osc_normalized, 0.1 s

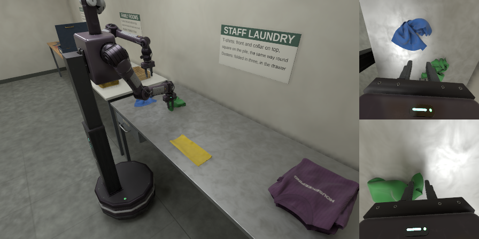R 530 -21 841, 8 7 -99, -100 3 -8, 30. L 487 228 1065, 0 1 -100, 100 -2 0, 37. Base. Camera -302 -1340 1693, 48 69 -54, 81 -59 -4

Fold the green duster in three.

[-0.005, -0.003, -0.017, 0.000, 0.000, 0.000, 0.51, 0.000, 0.000, 0.000, 0.000, 0.000, 0.000, 0.33, 0.000, 0.000, 0.000]
